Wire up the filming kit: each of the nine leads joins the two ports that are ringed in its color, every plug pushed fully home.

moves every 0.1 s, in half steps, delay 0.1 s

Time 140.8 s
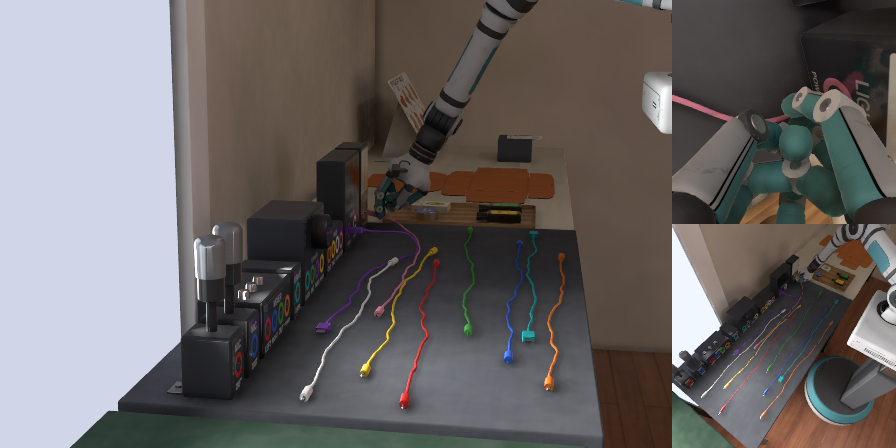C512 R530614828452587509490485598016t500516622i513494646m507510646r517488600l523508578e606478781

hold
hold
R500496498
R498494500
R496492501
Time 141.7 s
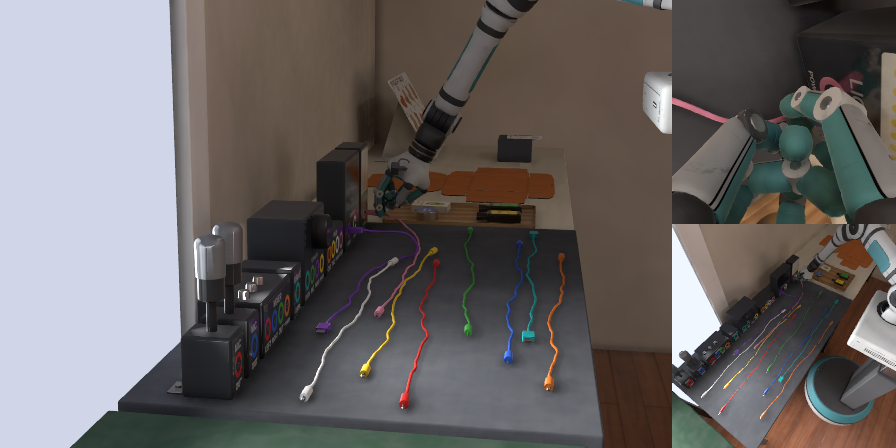C512 R529613828452587509490485598015t500516621i511493645m505509644r517488600l523508578e606478781

R486492501t500512479i508507504m510508506
R484494501i511510505m515510508
R482496503i517512506m521509508
R490500502i514513503m517503504
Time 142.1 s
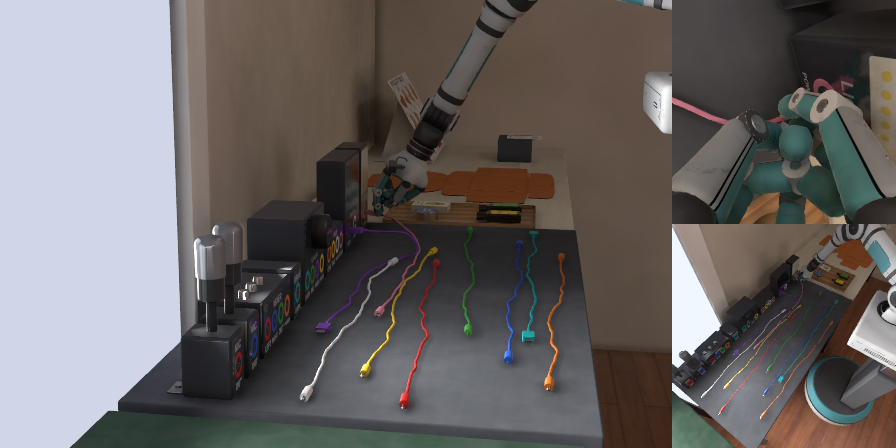C512 R527612828452587509490485598020t500516621i514495648m509515649r517488600l523508577e605478780

R500498500500502500500i506509499m507496499
R510498500
R518500499i500507498m502495498
R516500499i496505497m500495498
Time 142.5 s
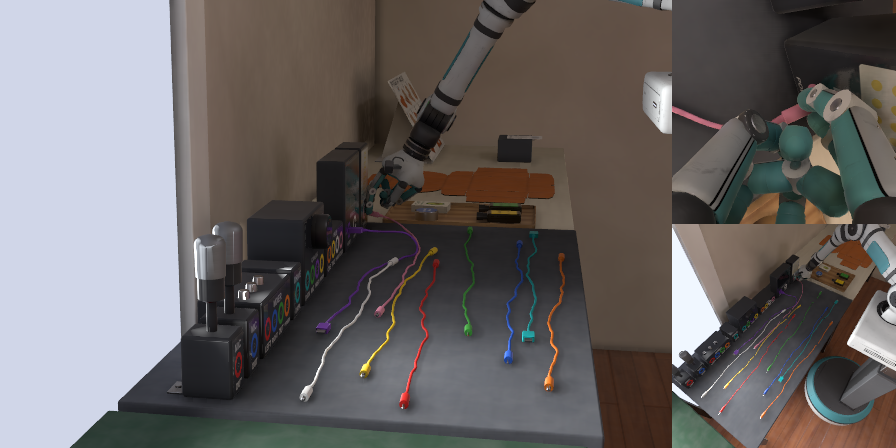C512 R527613828452587509490485598028t500516621i526499651m522519652r517488600l523508577e605478780

R510500498i491503496m497496499
Ri489500496m496497499
Ri491500496m497496499
R504500499i507488499m496510498
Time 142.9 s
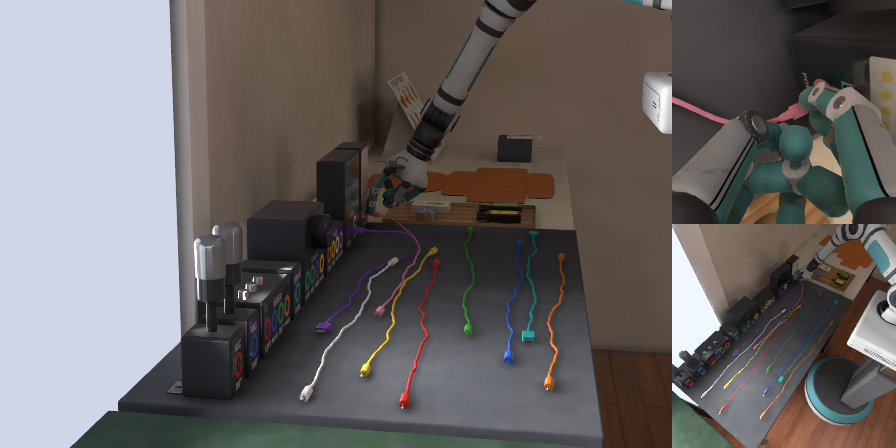C512 R528613828452587509491485598028t500516622i523498650m522518652r517488600l523508577e606478780

Ri506486499m494517499
Ri507488499m495516499
Ri501499498m498500497
Ri499505498m500491496
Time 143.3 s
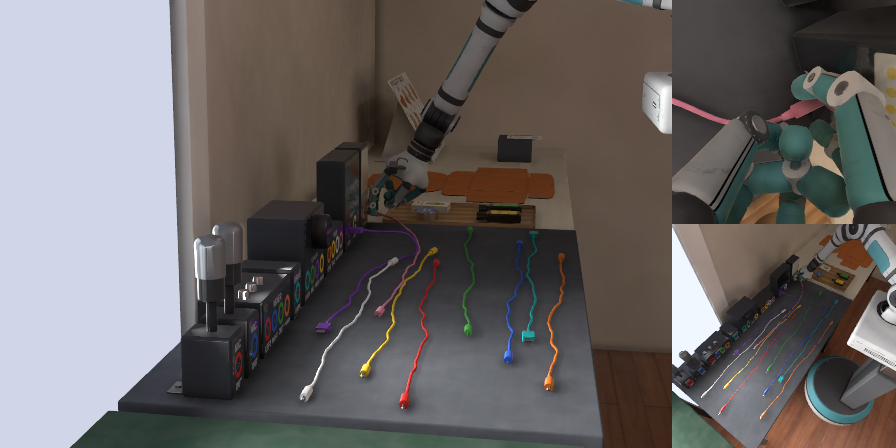C512 R528613828452587509491485598033t500516621i527485648m515533650r517488600l523508577e606478780

Ri498506499m501490497
Ri498504500
hold
hold
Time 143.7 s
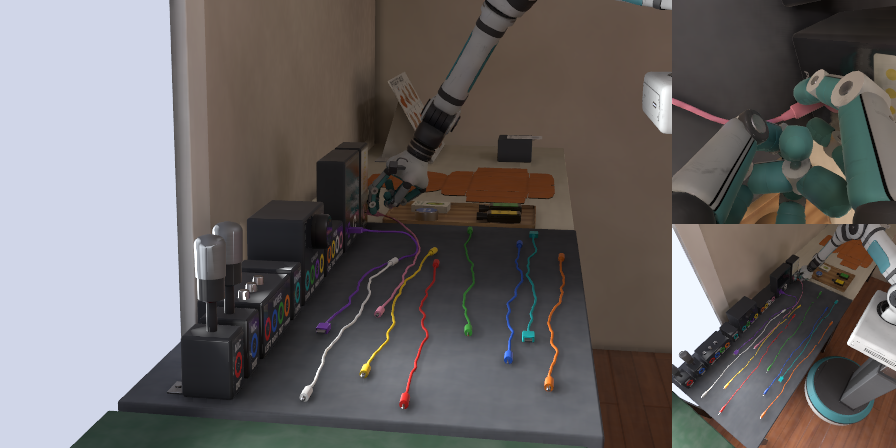C512 R528613828452587509491485598027t500516622i526491647m516523647r517488600l523508577e606478780

hold
hold
R512484498
R520474496501500504500
R520474500502498510500
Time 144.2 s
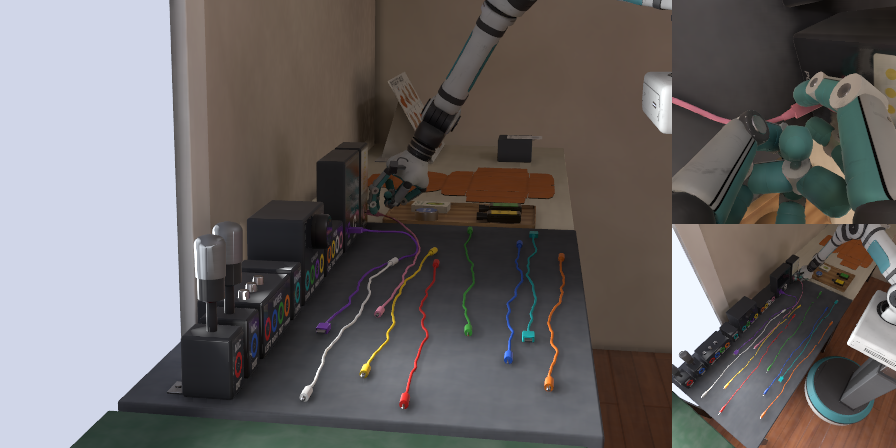C512 R529612828452588509491485598027t500517621i525491647m516522647r517488600l523508577e606477780

R521484504501498516500
R518486509502500520500
R518490509504500522500
R516492509506500521500
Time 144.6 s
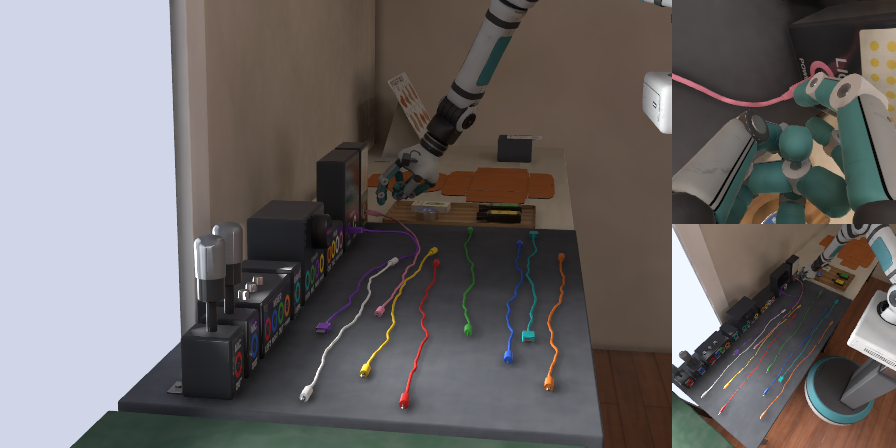C512 R533608829443582510492483598027t500517621i525492647m516522647r517487600l523508577e610472782

R512494508503500518500
R507494507502500512500
R504496501501500506500
hold
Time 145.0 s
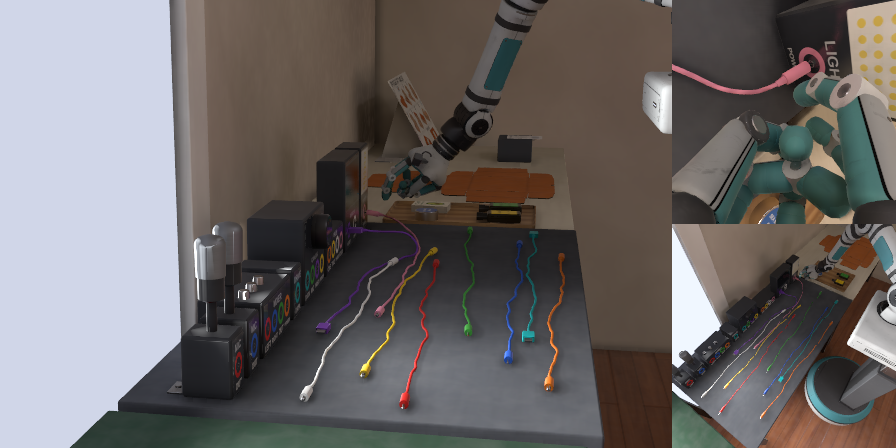C512 R535606831433574512495479598027t500517621i525492647m516522647r517487599l523508577e613473785

R502498498
hold
R499498496500500498500
R495496493499500492500
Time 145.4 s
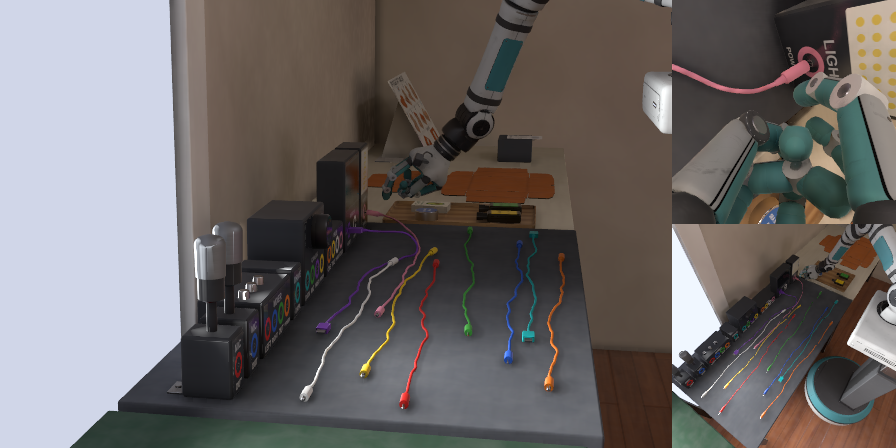C512 R535606831434574512495479598027t500517620i525492647m516522647r517487599l523508577e613473785

R490496490497500486500
R486496488496502480500
R484496489496502478500
R484500489498502478500
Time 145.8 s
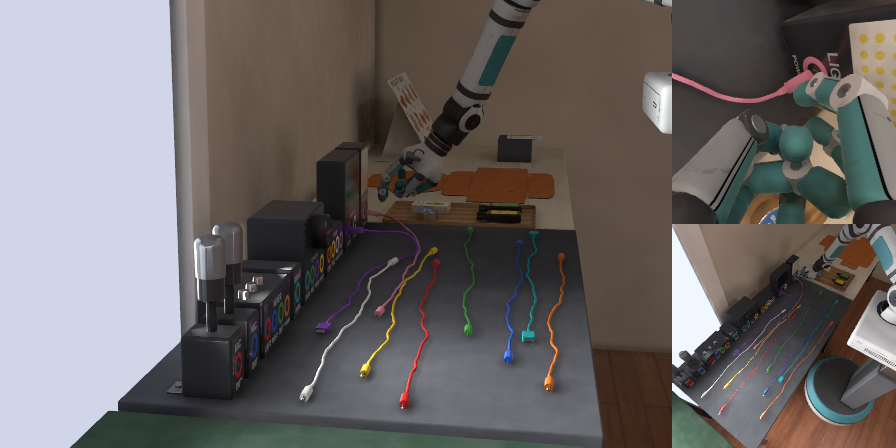C512 R532606829444582510493483598027t500517621i525492647m516522647r517487599l523508577e610471781

R488508490499502482500
R492516491498502488500
R497524496
R502526498500500498500
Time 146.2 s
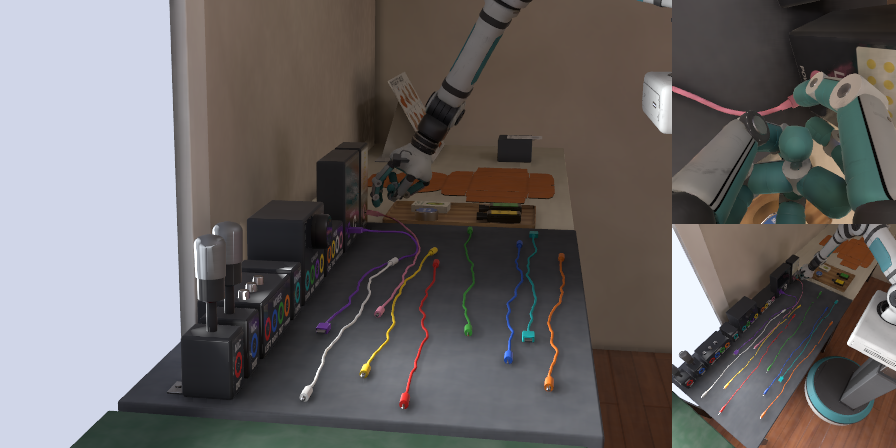C512 R530609827452587510492485599028t500517620i525492647m516522647r517487599l523508577e607473780

R504524497
R502516498
R502504498500500500500
R502498498
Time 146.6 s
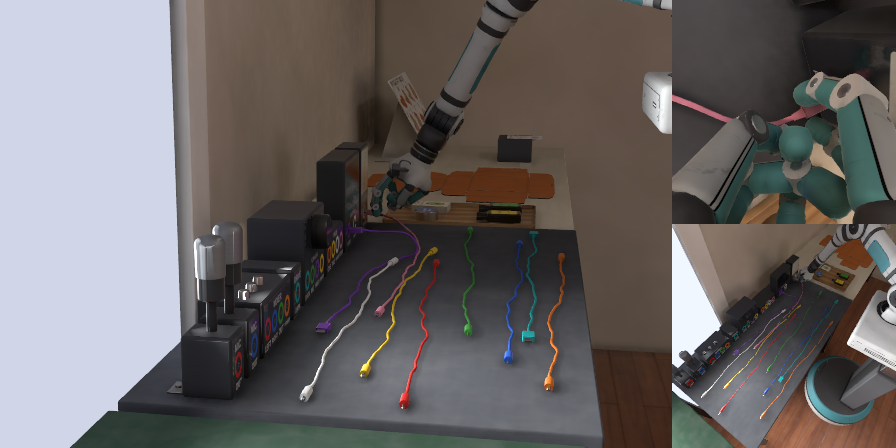C512 R530614827452587510492485599028t500517620i525492647m516522647r517487599l523508577e606477780

hold
Ri492503500m495493500
Ri490503500m494492500
Ri490504499m494492500
Rm494491499
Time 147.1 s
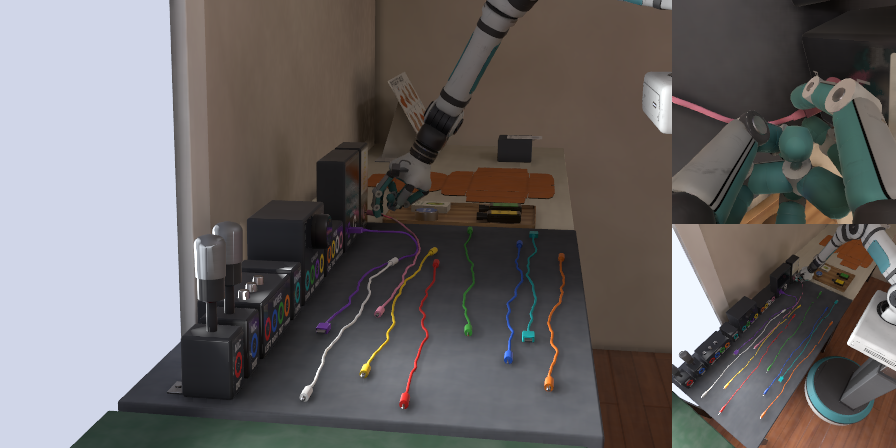C512 R530614827452587510492485599024t500517620i518494647m512517647r517487599l523508577e606477780

Ri495502499m495491499
Ri495502499m496490499
Ri494503499m497489497
Ri494504499
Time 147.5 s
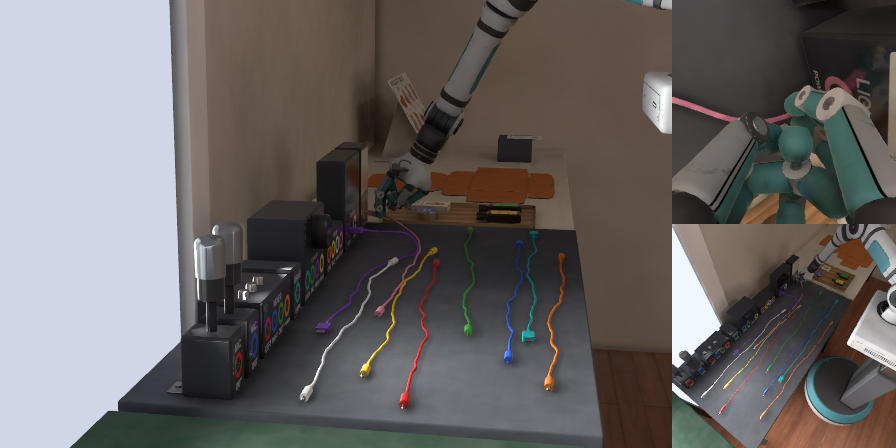C512 R530614827452587510492485599019t500517620i513495647m507511648r517487599l523508577e606477780

Rm500492494
Ri496505497m505498497
Ri498506496m510503500
Ri503505498m511504500
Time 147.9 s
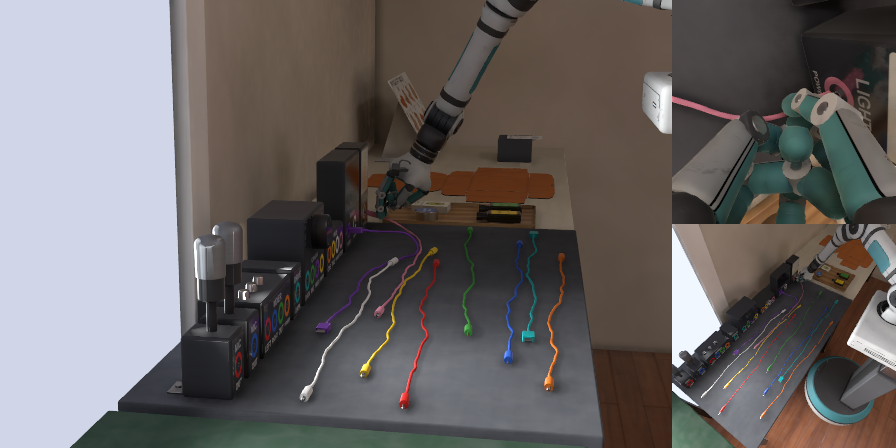C512 R530614827452587510492485599017t500517620i512495648m506509646r517487599l523508577e606477780

hold
Ri509497500m504506500
Ri509495500m505509499
Ri509495500m505509499
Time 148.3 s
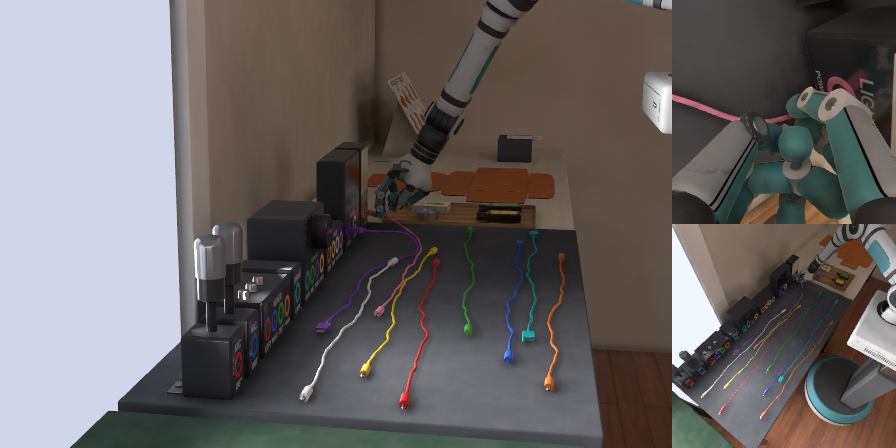C512 R530614827453588509492485599023t500518620i517496646m511516645r517487599l523508577e606477780

Ri510495499m506510499
Ri505498500m503504501
Ri502500501m501500503
Ri499501501m499497502
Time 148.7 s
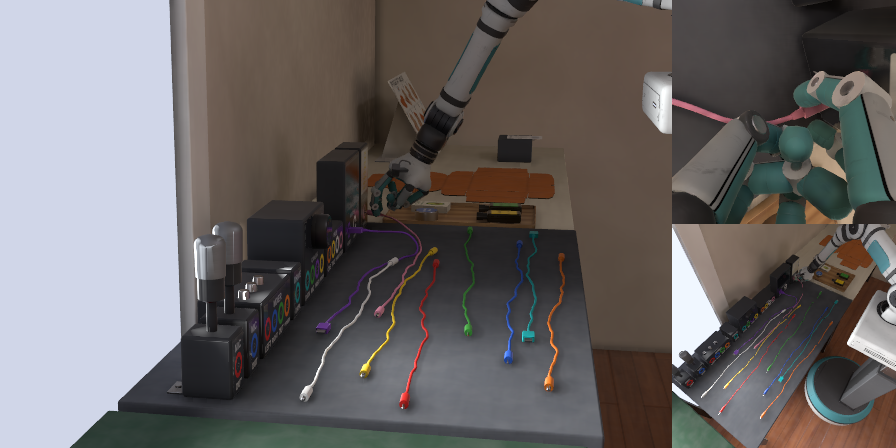C512 R530614827452587510492485599030t500517620i527491646m517525645r517487598l523508576e606477780

hold
Rm499498500
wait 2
Ri490503501m494492501
hold
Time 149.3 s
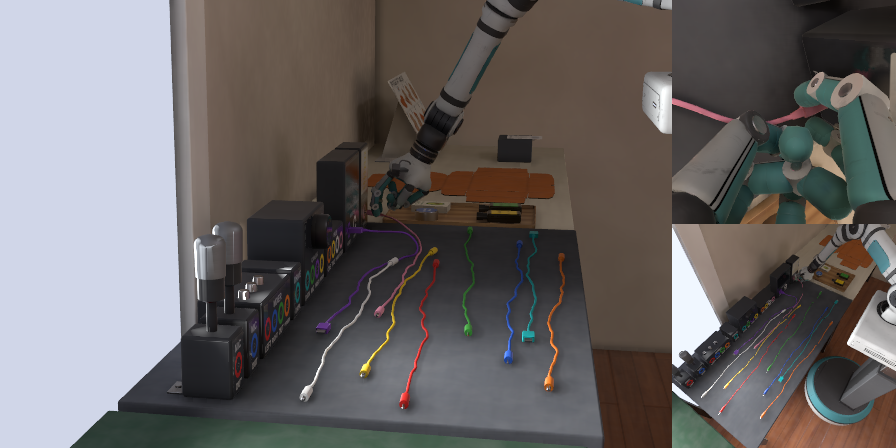C512 R530614827452587510492485599028t500518620i525492647m516522646r517487598l523508576e606477780

Ri490503500m494491500
Ri492503498m495492498
Ri489504497m493489497
Ri489506496m493487496
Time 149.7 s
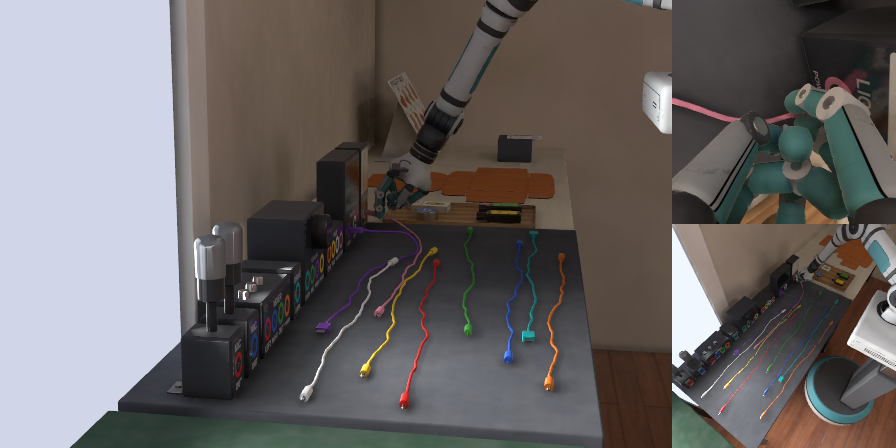C512 R530614827452587510492485599021t500518619i514494647m508513647r517487598l523508576e606477780

Ri491506496m496488496
Ri495507496m501493497
Ri500508496m508497498
Ri506508498m515502501
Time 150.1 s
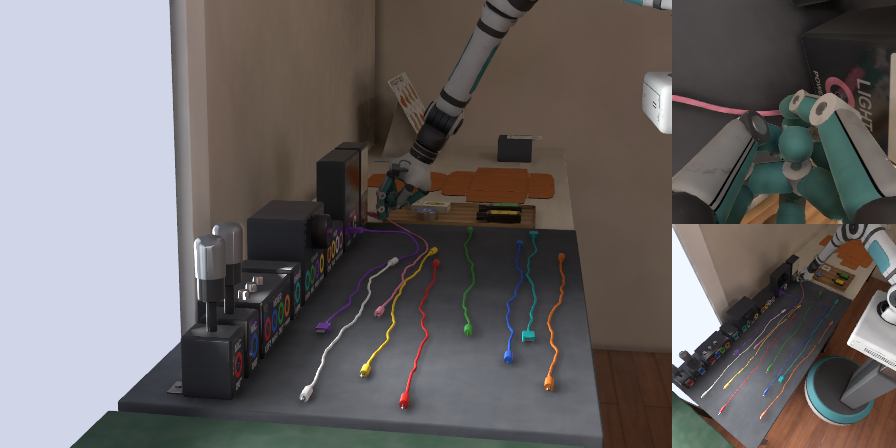C512 R530614827452587510492485599016t500518619i510495647m502508645r517487598l523508576e606477780

hold
hold
hold
Ri494496500m496500500
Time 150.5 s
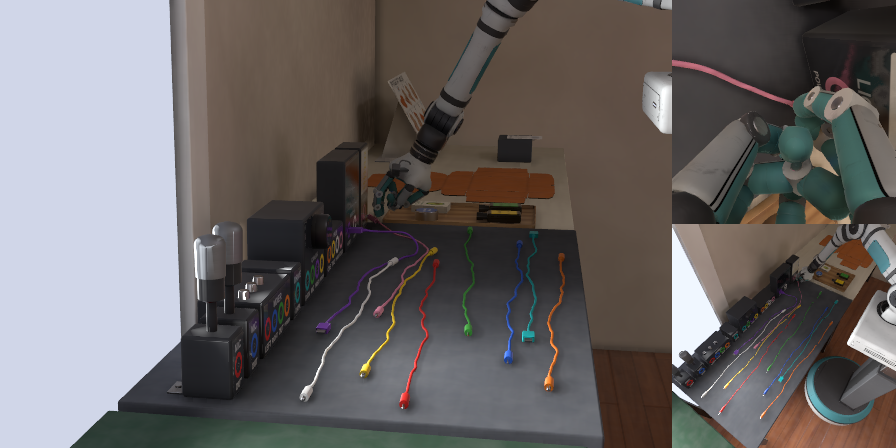C512 R530614827452587510492485599023t500518619i519500647m514512647r517487598l523508576e606477780

hold
hold
Ri509495500m505509500
Ri510496500m505509500
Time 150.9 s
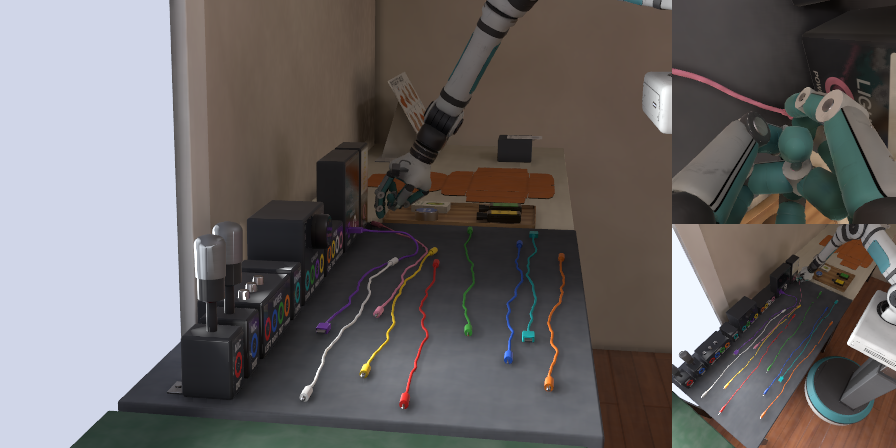C512 R530614827452587510492485599021t500518619i515495647m510513647r517487598l523507576e606477780

Ri510496500m505509500
hold
hold
Ri501500500m501501500
hold
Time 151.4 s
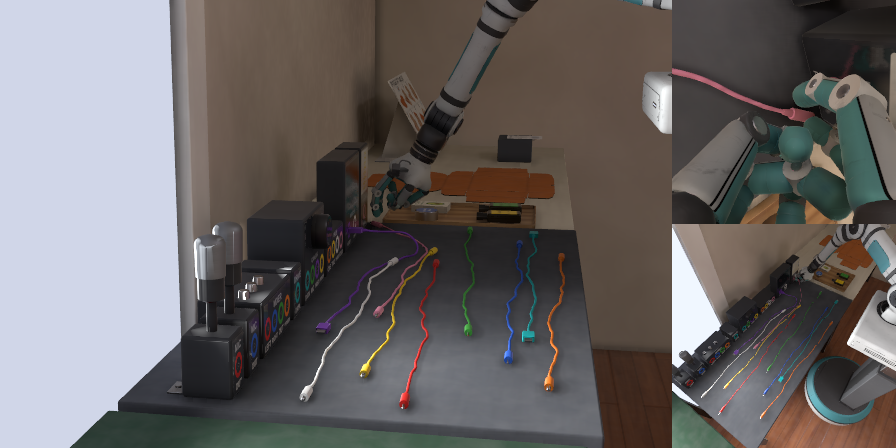C512 R530614827452587510492485599028t500518619i525492647m515522646r517487598l523507576e606477780

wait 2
R512484498
R520474498501500504500
R519472503502500510500
R517480505503498516500
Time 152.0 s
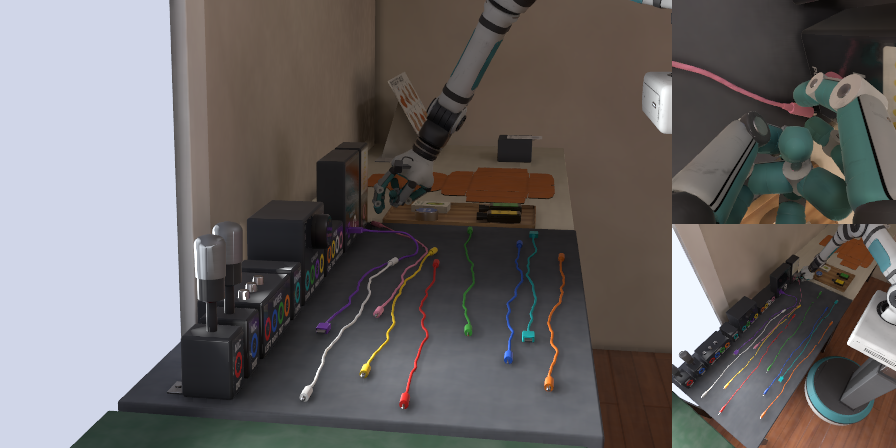C512 R532611827451586510492484598028t500518619i525492647m515522646r517487598l523507576e608473781

R514484510504498520500
R513486514504498524500
R511488514504498522500
R508490511503498518500
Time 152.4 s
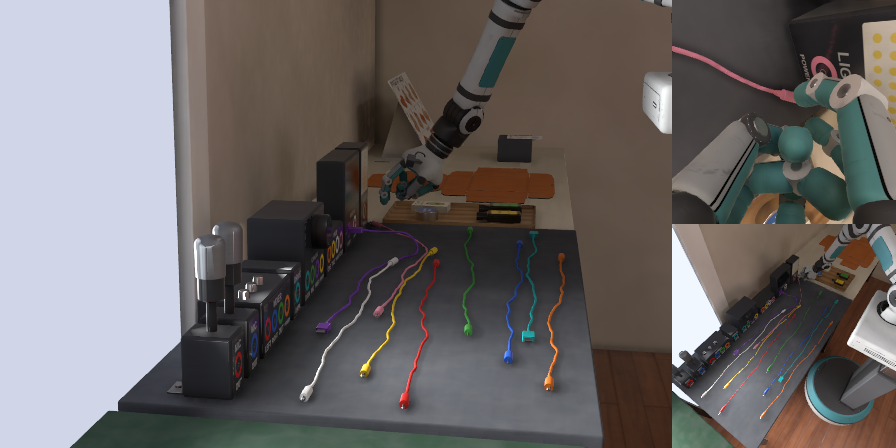C512 R535607830438578511494481598028t500518619i525492647m515522646r517487598l523507576e612472784

R505494505502500512500
R502496502
hold
hold
